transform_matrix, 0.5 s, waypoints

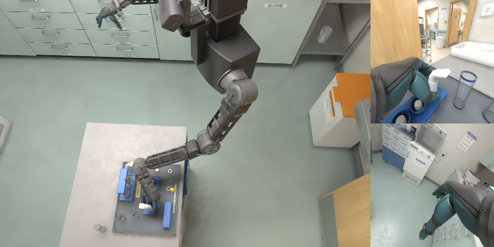R 349 -543 342, 6 1 -100, 80 -60 5, 96, tips 15 -12 123, 21 106 124, 4 106 125, -13 107 122. L 600 375 63, 45 38 -81, 45 -88 -16, 41, tips 18 -19 124, 24 -75 125, 6 -76 125, -10 -40 61. Camera 511 697 1570, -18 -38 -91, -88 48 -3
right matrix: 0.597 0.800 0.065 0.349 0.801 -0.599 0.011 -0.543 0.047 0.045 -0.998 0.342; gripper: 0.096; thumb: 0.015 -0.012 0.123; index: 0.021 0.106 0.124; middle: 0.004 0.106 0.125; ring: -0.013 0.107 0.122
left matrix: 0.771 0.448 0.453 0.600 0.291 -0.880 0.376 0.375 0.567 -0.158 -0.808 0.063; gripper: 0.041; thumb: 0.018 -0.019 0.124; index: 0.024 -0.075 0.125; middle: 0.006 -0.076 0.125; ring: -0.010 -0.040 0.061

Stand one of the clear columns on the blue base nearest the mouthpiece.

right matrix: 0.595 0.801 0.065 0.349 0.802 -0.597 0.011 -0.543 0.047 0.045 -0.998 0.342
left matrix: 0.771 0.448 0.453 0.586 0.290 -0.880 0.376 0.367 0.567 -0.158 -0.808 0.079; thumb: 0.016 -0.018 0.124; index: 0.024 -0.076 0.125; middle: 0.006 -0.075 0.125; ring: -0.010 -0.040 0.065
